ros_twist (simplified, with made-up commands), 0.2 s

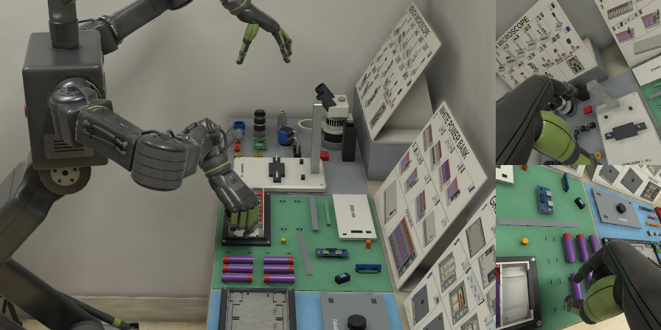R 372 -291 848, -4 7 -100, 67 -74 -8, 10, tips 15 29 124, 15 65 126, 6 43 74, -10 40 66, -21 39 59. L 490 67 1116, 0 0 -100, -100 0 0, 96, tips 15 12 123, 21 -106 124, 4 -106 125, -13 -107 122, -28 -104 102. Base. Camera 112 -1842 1743, 16 89 -43, 98 -17 1

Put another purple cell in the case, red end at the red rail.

right_twist: {linear: {x: -0.017, y: -0.053, z: -0.008}, angular: {x: -0.10, y: -0.05, z: -1.27}}
right_gripper: {position: 0.010}
right_thumb: {thumb_x: 0.000, thumb_y: 0.000, thumb_z: 0.000}
right_index: {index_x: 0.000, index_y: 0.000, index_z: 0.000}
right_middle: {middle_x: 0.000, middle_y: 0.000, middle_z: 0.000}
right_ring: {ring_x: 0.000, ring_y: 0.000, ring_z: 0.000}
right_little: {little_x: 0.000, little_y: 0.000, little_z: 0.000}
left_twist: {linear: {x: 0.000, y: 0.000, z: 0.000}, angular: {x: 0.00, y: 0.00, z: 0.00}}
left_gripper: {position: 0.096}
left_thumb: {thumb_x: 0.000, thumb_y: 0.000, thumb_z: 0.000}
left_index: {index_x: 0.000, index_y: 0.000, index_z: 0.000}
left_middle: {middle_x: 0.000, middle_y: 0.000, middle_z: 0.000}
left_ring: {ring_x: 0.000, ring_y: 0.000, ring_z: 0.000}
left_little: {little_x: 0.000, little_y: 0.000, little_z: 0.000}
cmd_vel: {linear: {x: 0.000, y: 0.000}, angular: {z: 0.00}}
